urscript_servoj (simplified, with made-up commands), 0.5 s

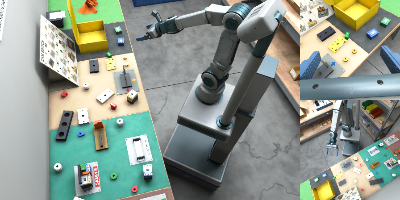R joints 18 -8 6 135 99 8 75, 524 -68 304, 81 -5 -58, -4 -100 2, 110. Torso joints 533. Base. Camera -8 943 1263, 25 -52 -82, -90 -44 0
servoj([0.3220, -0.1364, 0.1115, 2.3526, 1.7325, 0.1371, 1.3076])
rq_move(0)
set_torso([0.533])
set_base([0.000, 0.000, 0.0000])

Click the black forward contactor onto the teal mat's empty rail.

servoj([0.3516, 0.1523, 0.5891, 2.2689, 1.8800, -0.3024, 1.4603])
set_base([0.000, 0.000, -0.0002])
